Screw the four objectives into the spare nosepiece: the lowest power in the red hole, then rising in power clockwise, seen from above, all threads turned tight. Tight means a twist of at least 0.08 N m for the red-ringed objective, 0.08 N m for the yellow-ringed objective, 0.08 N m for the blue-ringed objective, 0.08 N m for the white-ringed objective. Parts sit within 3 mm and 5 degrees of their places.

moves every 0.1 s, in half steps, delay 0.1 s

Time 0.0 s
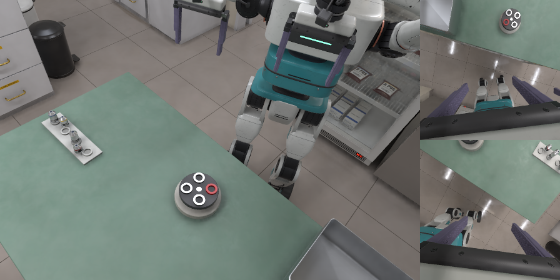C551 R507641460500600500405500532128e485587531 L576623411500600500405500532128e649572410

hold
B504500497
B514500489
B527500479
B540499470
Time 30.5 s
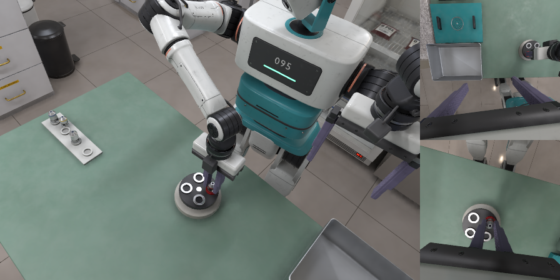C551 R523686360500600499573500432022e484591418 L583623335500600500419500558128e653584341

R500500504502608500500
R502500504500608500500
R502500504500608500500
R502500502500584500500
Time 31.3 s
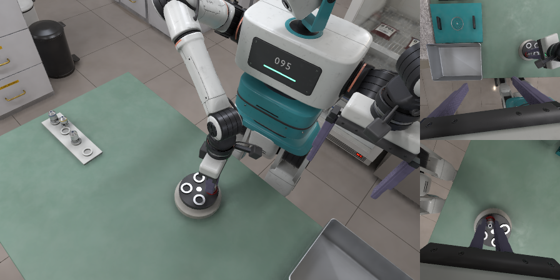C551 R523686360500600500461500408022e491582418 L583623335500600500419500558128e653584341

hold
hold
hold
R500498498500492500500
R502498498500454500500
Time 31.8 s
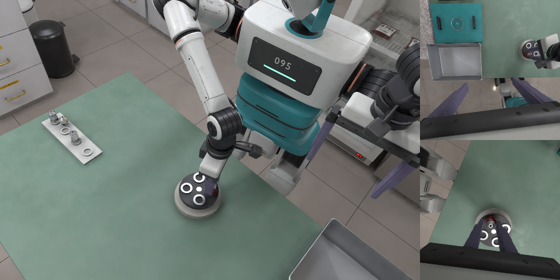C551 R523687360500600500461500408036e491582418 L583623335500600500419500558128e653584341

R502500500500412500500
R500502500500396500500
R498500500500392500500
R500500500500392500500
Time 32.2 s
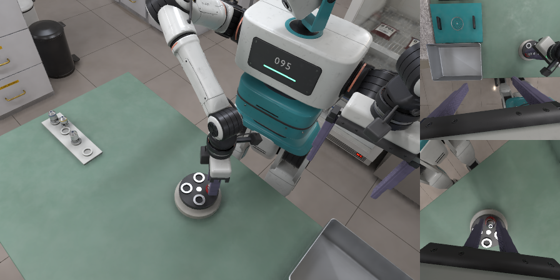C551 R523686360500600500516500401036e487587418 L583623335500600500419500558128e653584341

R500500500500392500500
R500500500500392500500e486522500
R500500500500392500500
R500500500500392500500
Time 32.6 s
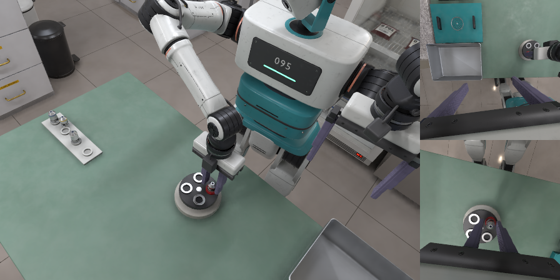C551 R523686360500600500584500446036e483592418 L583623335500600500419500558128e653584341

R500500500500392500500
R500500500502392500500
R500500500502392500500e492518498
R500500498500392500500
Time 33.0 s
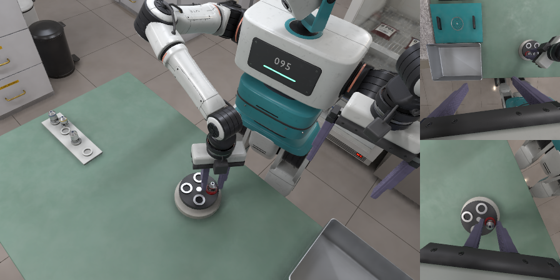C551 R523686360500600500596500526036e480598418 L583623335500600500419500558128e652584341

R502500500500392500500
R500502500500392500500
R500502500500392500500e494510502
R500500500500394498500
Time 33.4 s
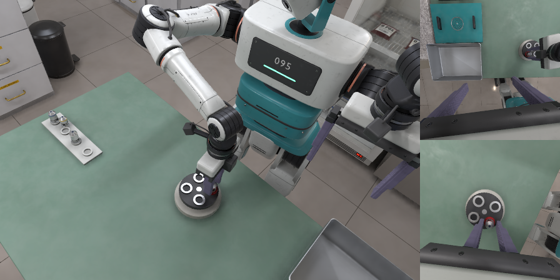C551 R523686360499600500545500589036e478602418 L583623335500600500419500558128e653584341

R500500500500392500500
R500500500500392500500
R500500500502392500500
R500500500500392500500
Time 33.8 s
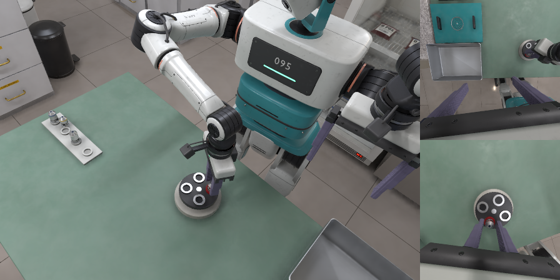C551 R523686360500600500464500593036e477605418 L583623335500600500419500558128e653584341

R500500500500392500500e498508500
R500500500500392500500
R500500500500400500500
R500500500500438502500
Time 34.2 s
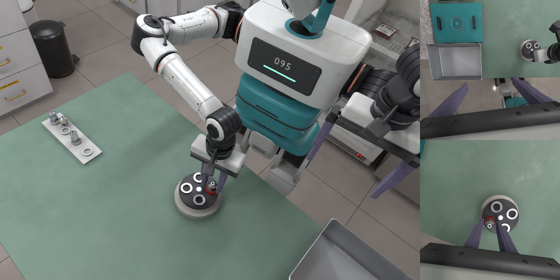C551 R523686360500600500407500536036e476608418 L583623335500600500419500558128e652584341

R500500500
R500500500500498500500
R500500500
R500500500500500500464
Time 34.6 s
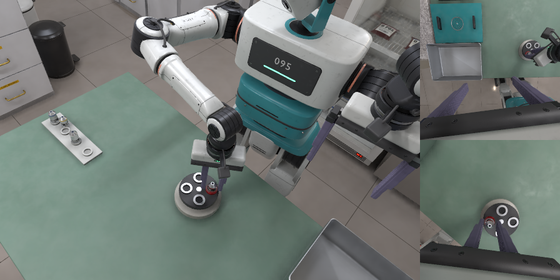C551 R523686360500600500400500509036e476609418 L583623335500600500419500558128e652584341

hold
hold
hold
hold
hold
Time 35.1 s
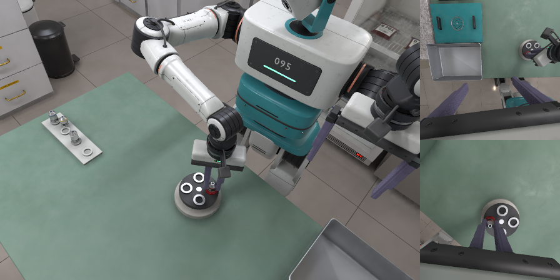C551 R523686360500600500400500509022e476609418 L583623335500600500419500558128e652584341

R498500500500508500500
R498500500500548500500
R498500500500588500500
R498500500500604500500e504484500
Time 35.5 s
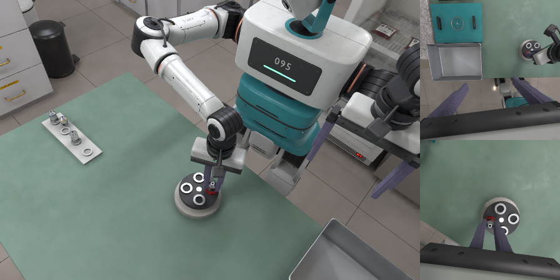C551 R523686360500600500406500534022e476609418 L583623335500600500419500558128e652584341

R498500500500608500500
R498500500500610500500
R498500502500610500500
R498500502500610500500e504482502
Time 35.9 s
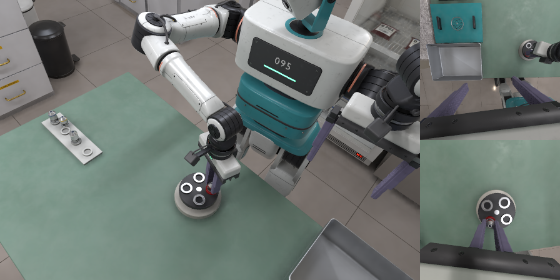C551 R523686360500600500461500592022e477606418 L583623335500600500419500558128e653584341

R496500502500610500500
R496500502500610500500
R496500502500610500500
R498500502500608502500e508476502
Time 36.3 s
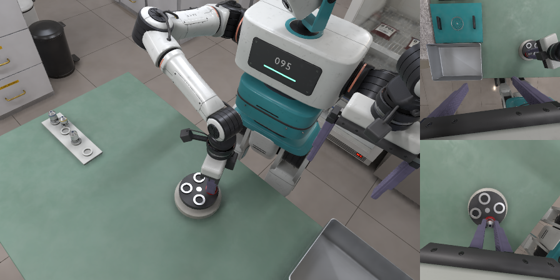C551 R523686360500600500543500590022e478603418 L583623335500600500419500558128e653584341

R498500504500608502500
R498500504500610500500
R498500504502610500500
R498500504502608500500e514474500
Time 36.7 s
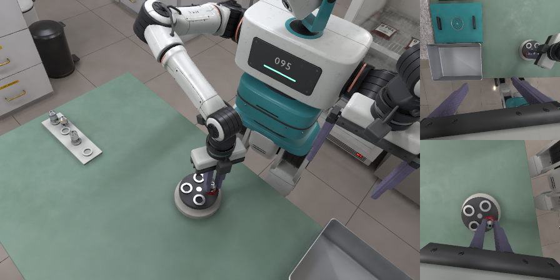C551 R523686360500600499596500529022e479599418 L583623335500600500419500558128e653584341

R498500504502610500500
R498500504502610500500
R498500504502608500500
R500500504502608500500
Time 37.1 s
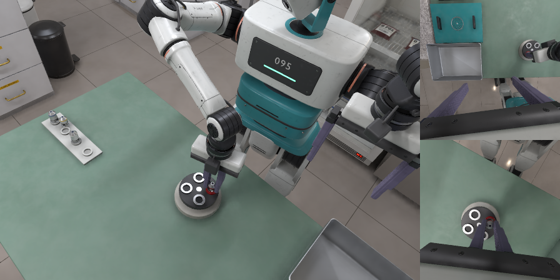C551 R523686360500600499586500449022e482593418 L583623335500600500419500558128e653584341

R500500504502610500500
R500500504502610500500
R500500504500608500500e526470500
R500500504500608500500
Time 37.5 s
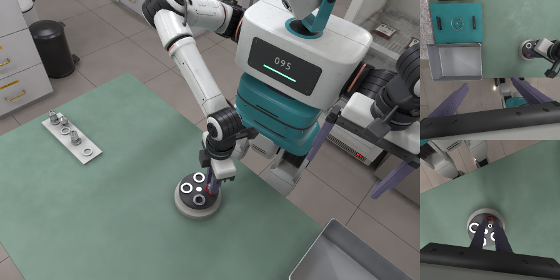C551 R523686360500600500519500402022e486588418 L583623335500600500419500558128e653584341

R500500502502602500500
R500500502502562500500
R500500502500520500500
hold
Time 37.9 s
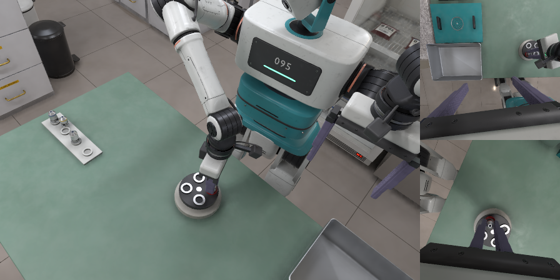C551 R523686360500600500462500408022e491583418 L583623335500600500419500558128e652584341

hold
R500500502500500500514
hold
hold
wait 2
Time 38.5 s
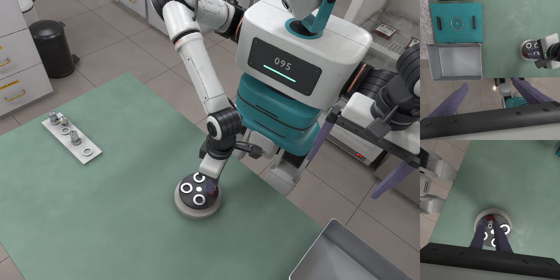C551 R523686360500600500461500408028e491583418 L583623335500600500419500558128e652584341

hold
R500500500500492500500
R500500500500454500500
R500500500500414500500
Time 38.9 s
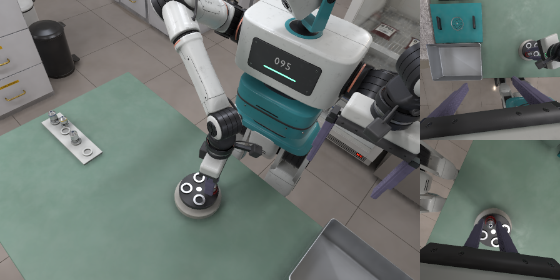C551 R523686360500600500468500405036e491583418 L583623335500600500419500558128e652584341

R500500498500398500500
R500500498500396500500
R500500500500396500500
R500500500500394500500
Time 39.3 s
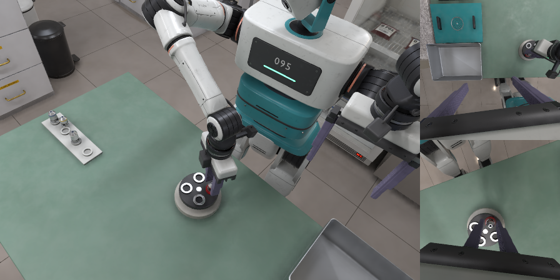C551 R523686360500600500544500410036e486589418 L583623335500600500419500558128e653584341

R500500500500394500500
R500500500500394500500e488518500
R500500500500394500500
R500500500500396500500
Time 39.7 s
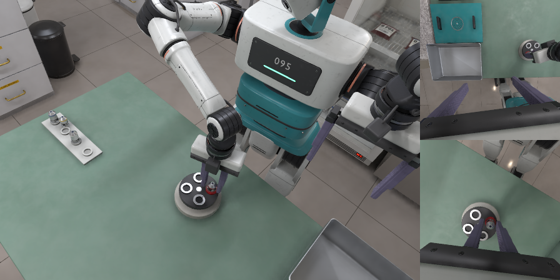C551 R523686360500600500596500471036e482594418 L583623335500600500419500558128e653584341

R500500500500396500500
R500500500500394500500
R500500500500394500500
R500500500500396500500e494514500
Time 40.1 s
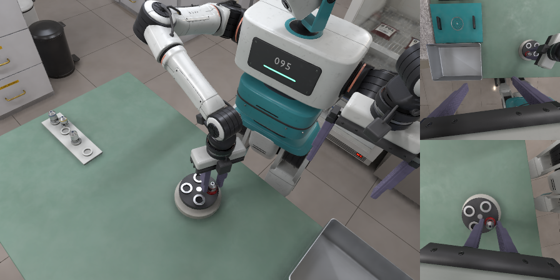C551 R523686360500600500587500549036e479599418 L583623335500600500419500558128e653584341

R502500500500396500500
R500500500500394500500
R500500500500394500500
R500502500502394500500e496510500
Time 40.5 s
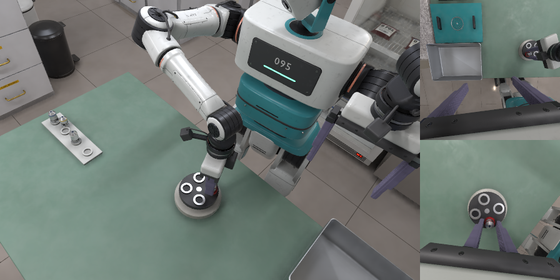C551 R523686360500600500524500597036e478603418 L583623335500600500419500558128e652584341

R500500500502394500500
R500500500500396500500
R500500500500396500500
R500500500500394500500
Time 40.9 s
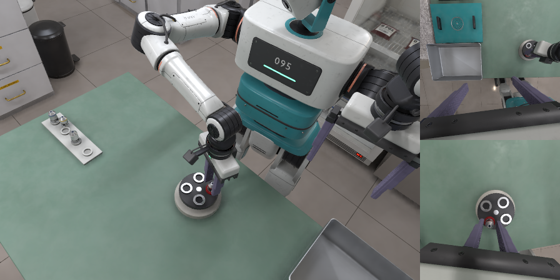C551 R523686360500600500446500584036e476606418 L583623335500600500419500558128e653584341

R500502500500394500500
R500500500500402500500e498506500
R500500500500440500500
hold
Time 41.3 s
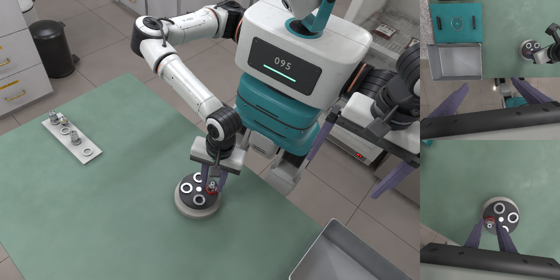C551 R523686360500600500403500525036e476609418 L583623335500600500419500558128e653584341

R500500500500498500500
hold
R500500500500500500464
hold
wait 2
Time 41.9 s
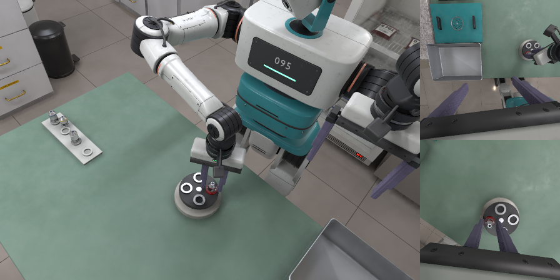C551 R523686360500600500402500521026e476609418 L583623335500600500419500558128e653584341

hold
hold
R498500502500508500500
R498500502500546500500
R498500502500586500500
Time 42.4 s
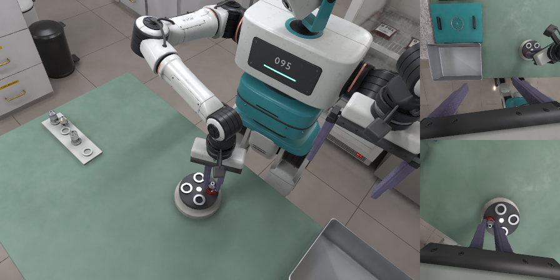C551 R523686360500600500403500524022e476609418 L583623335500600500419500558128e653584341

R498500502500602500500
R498500502500606500500e506486498
R498500502500606500500
R498500502500606500500
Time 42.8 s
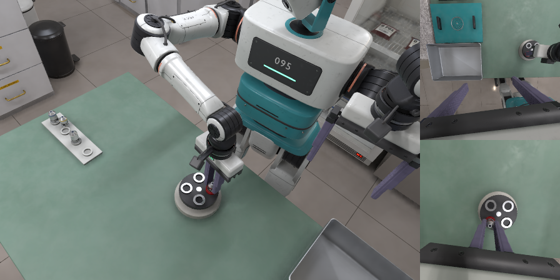C551 R523686360500600500443500582022e476606418 L583623335500600500419500558128e653584341

R498500502500608500500e506482500
R498500502500608500500
R498500502500606500500
R498500502500606500500
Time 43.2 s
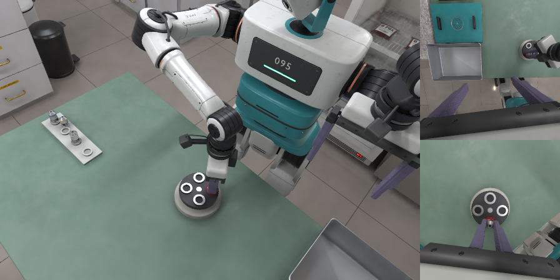C551 R523686360500600500521500598022e477603418 L583623335500600500419500558128e653584341

R498500502500608500500e508478502
R498500504500608500500
R498500504502606500500
R498500504502606500500
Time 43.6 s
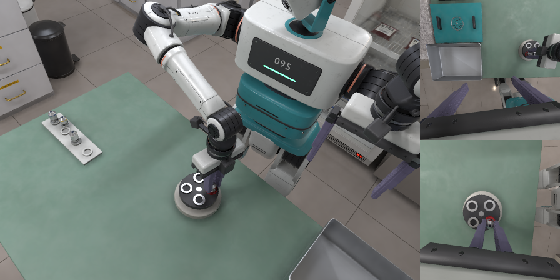C551 R523686360500600499586500552022e479599418 L583623335500600500419500558128e652584341

R498500504500606500500
R498500504500606500500e514474500
R498500504502606500500
R498500504502608500500
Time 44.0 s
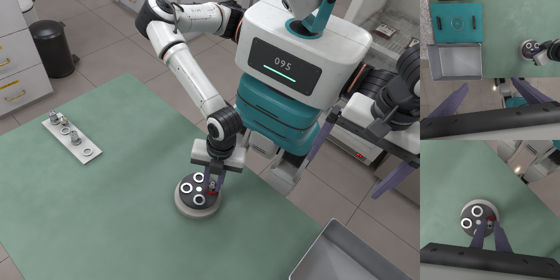C551 R523686360500600499597500474022e481595418 L583623335500600500419500558128e652584341

R500500504500608500500
R500500504500606500500
R500500504502606500500
R500500504500606500500
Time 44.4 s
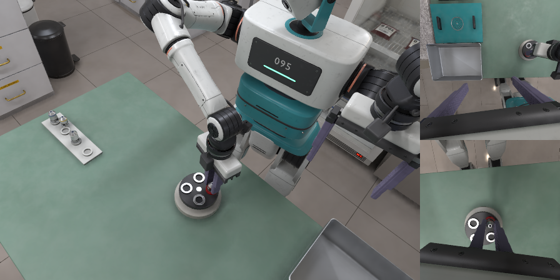C551 R523686360500600500547500412022e485590418 L583623335500600500419500558128e652584341

R500500502500608500500e526468500
R500500502502600500500
R498500502500562500500
R500500502500522500500
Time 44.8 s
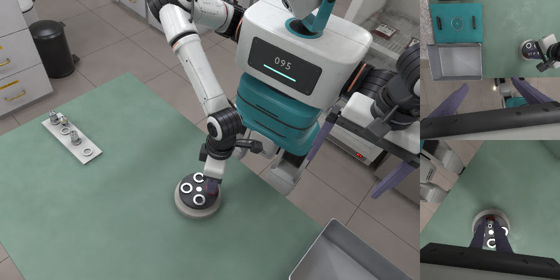C551 R523686360500600500471500404023e490584418 L583623335500600500419500558128e653584341

hold
hold
R500500502500504500514
hold
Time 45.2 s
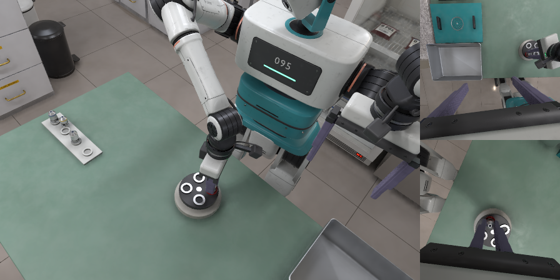C551 R523686360500600499462499408022e490584418 L583623335500600500419500558128e653584341

hold
hold
hold
R500498500500500500500
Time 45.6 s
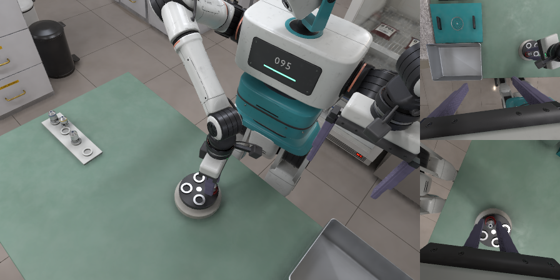C551 R523687360500600500461500408036e490583418 L583623335500600500419500558128e653584341

R500496500
R500484498500496500500
R500468500500494500500
R498448500500492500500
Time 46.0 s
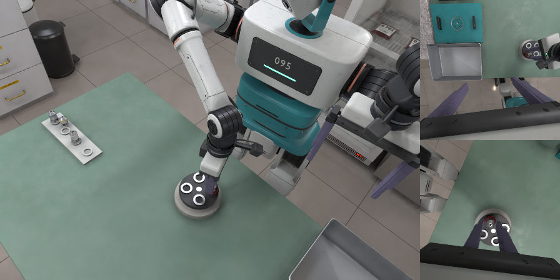C551 R523683360500600500463500407036e490582419 L583623335500600500419500558128e653584341

R488434506500488500500
R452444525500488500500
R415464543500488500500
R397490551500488500500
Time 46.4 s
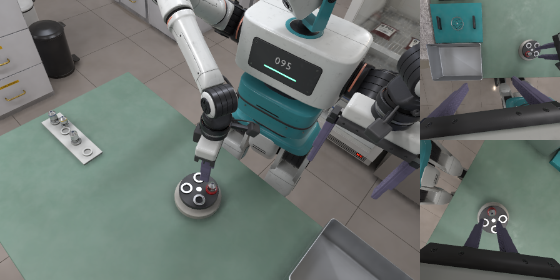C551 R516672364500600499471499404036e486578425 L584623335500600500419500558128e653584341

R393506554498490502500
R393512554498490502500
R393512554500488502500e435536577
R393514556500488502500e433556579
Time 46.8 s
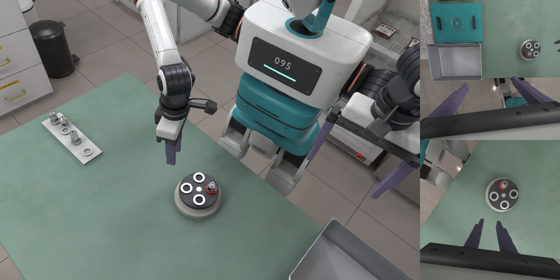C551 R491673376499600497479497402036e471579443 L583623335500600500419500558128e653584341

R393514556500488502500e445552579
R393514554500488502500e459546577
R393514554500488502500e465550574
R393514554500490504500
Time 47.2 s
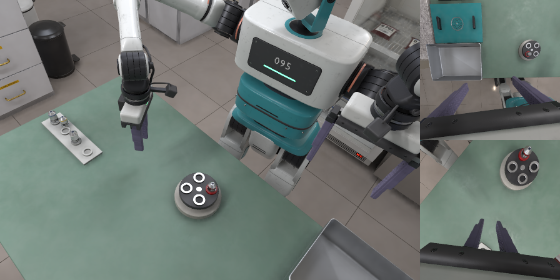C551 R467676388499600497489497401036e459591461 L583623335500600500419500558128e653584341

R391512554498490504500
R393514554498488502500e487542560
R393514554500488502500e491542552
R393514554500490504500
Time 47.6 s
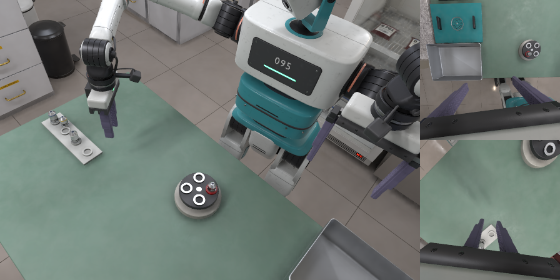C551 R443679400498600495498495400036e454601476 L583623335500600500419500558128e653584341

R393512554498488504500
R393512554498488502500
R395512551500488502500
R409512545500488504500
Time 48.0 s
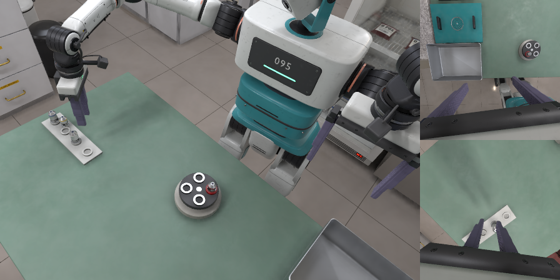C551 R419682412498600494506494400036e453607483 L583623335500600500419500558128e653584341

R426508535498490504500
R444506527498490504500
R460504519500490504500
R474502510e500496494
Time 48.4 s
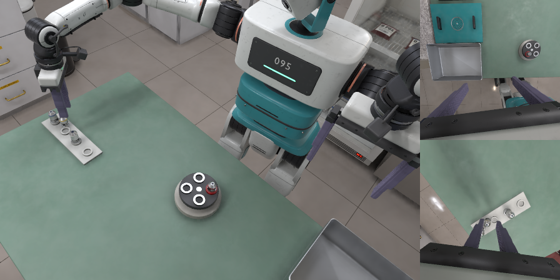C551 R404684420497600493515493401036e452610483 L583623335500600500419500558128e653584341

R484502504500498502500e502492496
R492500502e500498498
hold
R498500502500500500500
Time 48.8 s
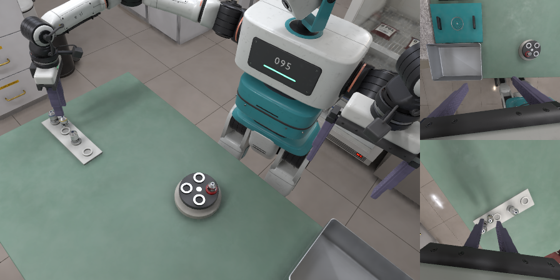C551 R401684421496600493517493402036e452610482 L583623335500600500419500558128e653584341

hold
R500500500
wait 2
R498514496
R496530494500500498500
